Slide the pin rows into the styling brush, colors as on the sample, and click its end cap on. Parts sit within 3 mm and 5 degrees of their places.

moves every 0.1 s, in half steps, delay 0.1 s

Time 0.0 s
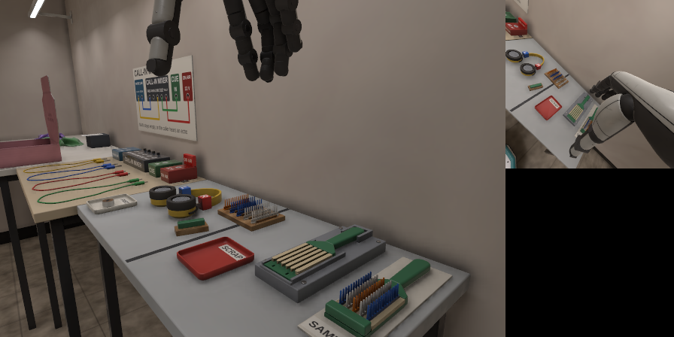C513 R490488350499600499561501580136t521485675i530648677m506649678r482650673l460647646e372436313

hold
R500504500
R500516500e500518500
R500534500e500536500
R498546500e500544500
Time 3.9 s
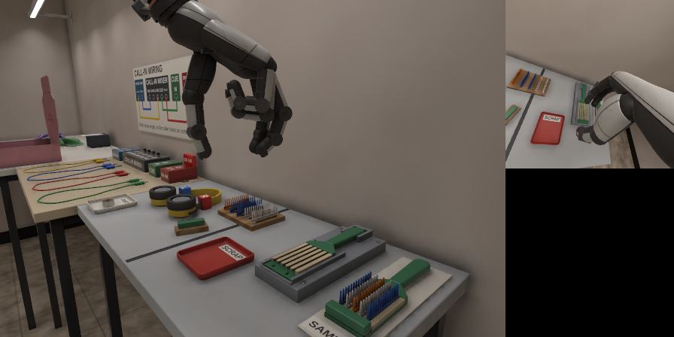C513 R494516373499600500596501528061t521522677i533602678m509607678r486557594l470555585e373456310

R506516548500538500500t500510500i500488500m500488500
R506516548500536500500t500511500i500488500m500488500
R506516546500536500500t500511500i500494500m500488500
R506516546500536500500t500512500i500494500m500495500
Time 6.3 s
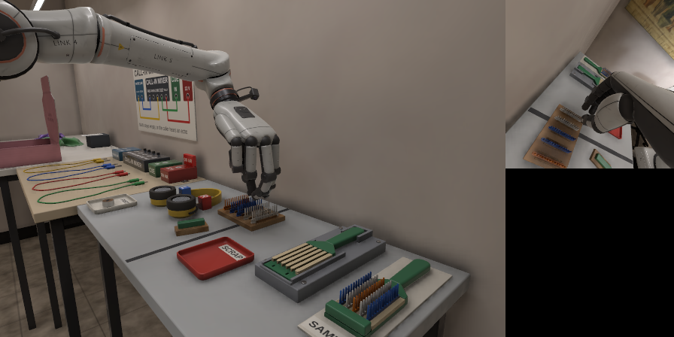C513 R502548418500600499561500421009t521552677i533582678m509582678r486557593l470556584e414477359

hold
hold
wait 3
R499496496
hold
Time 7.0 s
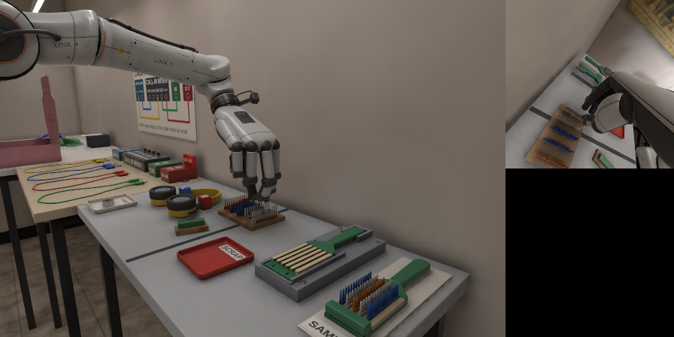C513 R502549418500600500561500421009t521552677i533582678m509582678r486557593l470556584e414478359

hold
hold
R504510497
R506524497
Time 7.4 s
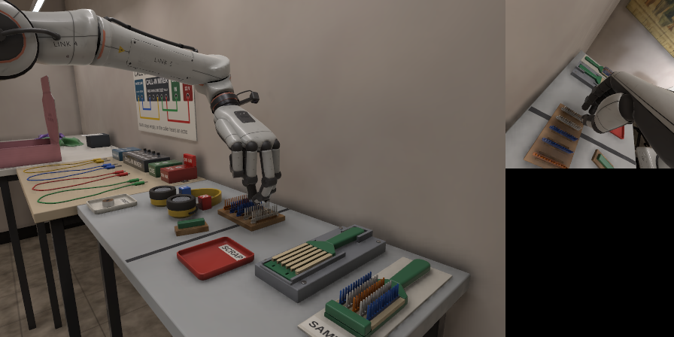C513 R502549418500600500561500421009t521552677i533582678m509582678r486557593l470556584e414477359

R506530497
R503530495502500498500
R501526496
R500520498t500504500i500497500m500497500
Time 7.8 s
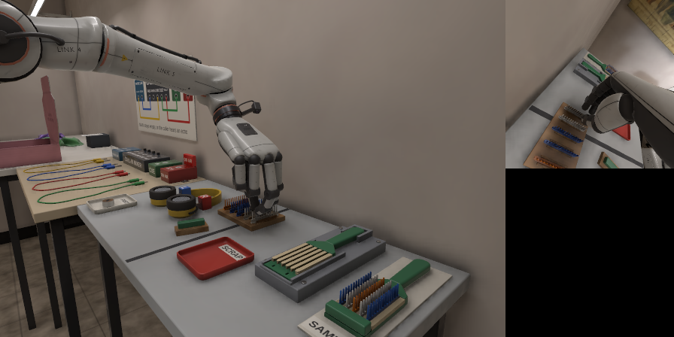C513 R503556417500600500562500421009t521552677i533582678m509582678r486557593l470556584e415478360

R498510500t500506500i500495500m500495500
R496502503t500506500i500495500
Rt500505500i500494500m500495500
Rt501504498i500498499m500499499
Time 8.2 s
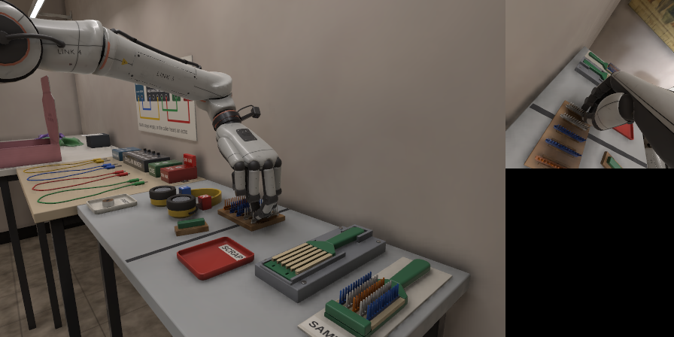C513 R503558418501600500562500421000t521556677i533578678m509578678r486557593l470556584e415478360

Rt501510496i499496498m500496498r500500497l500500498
Rt502517493i498494497m500494496r500500496l501500496
R500496498t502518494i498492497m500492496r500500496l501501496
R498478498r500500496l501501496
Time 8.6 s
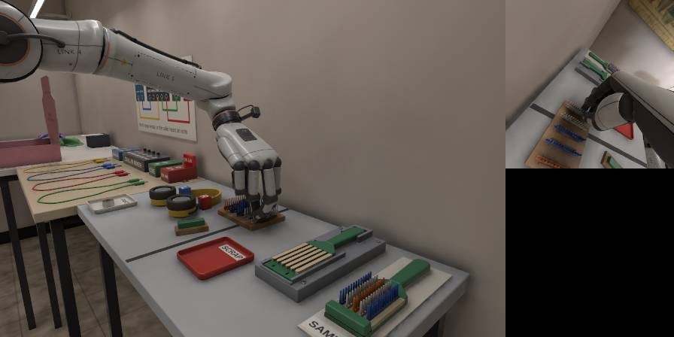C513 R503558418501600500562500421000t521558676i533577678m509577678r486557590l470556582e415478360

R499458492r500500496l501501497
R498446464r500501496l501501497
R498446433r500501496l500501497
R496456409498500502500
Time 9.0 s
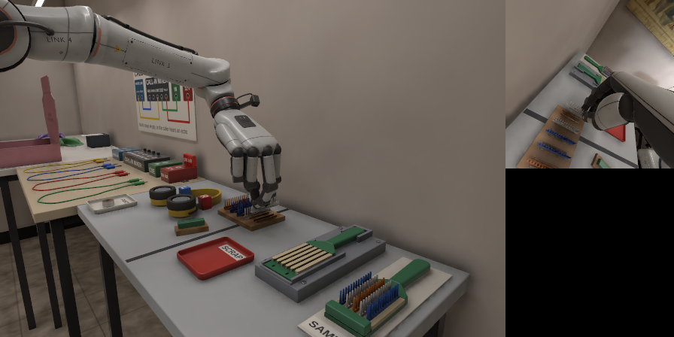C513 R503550413501600500561500421000t521559676i533577678m509577678r486558586l470557578e413475357

R494474397494500503500r499501496l500501497
R496490395492498501500
R495496393492498501500r499501497l500501497
R495500391492500501500
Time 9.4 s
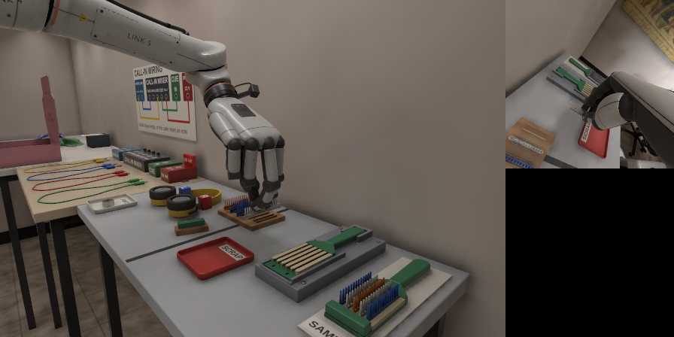C513 R502545390499600497563498422000t521559676i533577678m509577678r486558582l469559574e407466343

R495500391490500502500t502515494r500502498
R495500391490498500500
R495502393490498500500
R496512399
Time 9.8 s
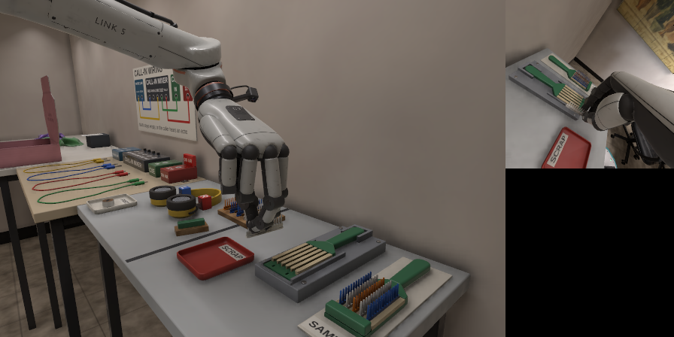C513 R501545367499600492564495423000t521559676i533577678m509577677r486560580l469559573e399460331

R496522409
R497526436
R498524464
R499514484
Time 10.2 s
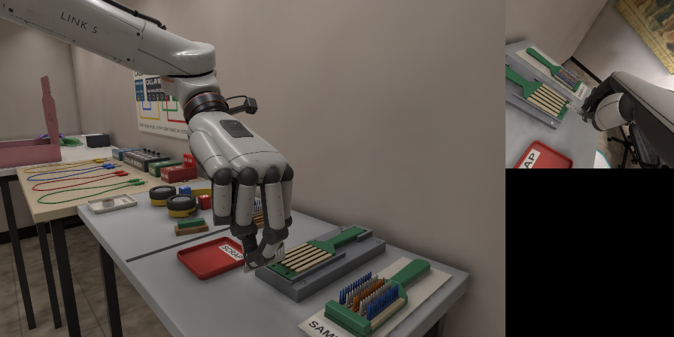C513 R501550350498600491564494423000t521558676i533577678m509577677r486560580l469559573e394457323

hold
R500498500
R500500500498500500500
hold
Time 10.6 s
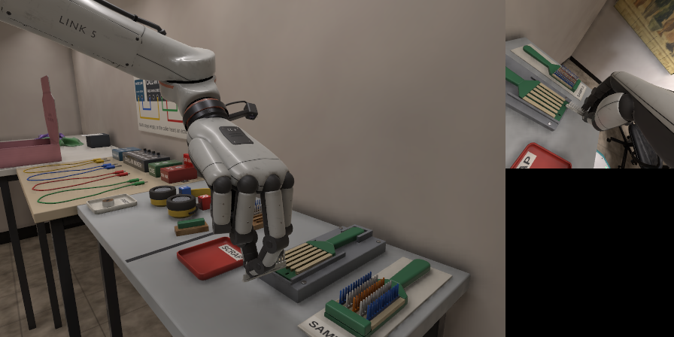C513 R501551348499599490564493423000t521558676i533577678m509577677r486560580l469559573e394457323

hold
R498508500
R498516500
R500518500
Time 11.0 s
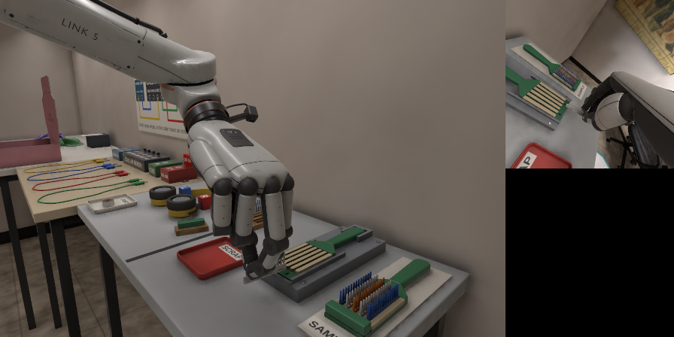C513 R500552348498599489564493423000t521558676i533577678m509577677r486560580l469559573e394457323

R502512500
R502506502
R505500505
R510498508
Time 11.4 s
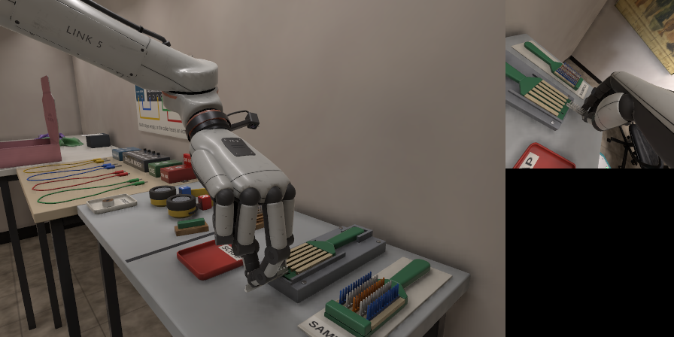C513 R501555349498599489564493423000t522559676i533577678m510577678r486560580l469559573e395458324

R514500510
R517500513502500498500
R519500517503500495500
R524500520505500495500
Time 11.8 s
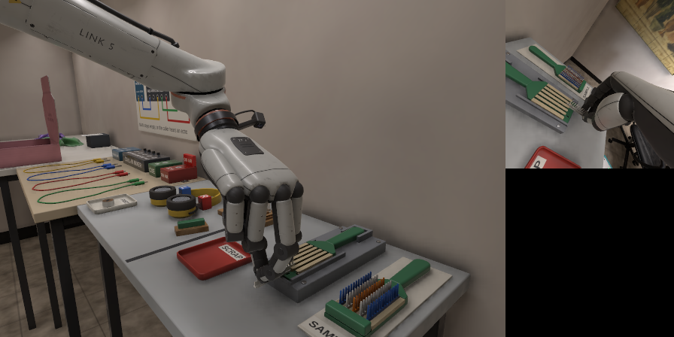C513 R505555352499600490564493423000t522559676i533577678m510577678r486560580l469559573e398459326

R528502521503500495500
R531500525503500495500
R531500525
R531498525
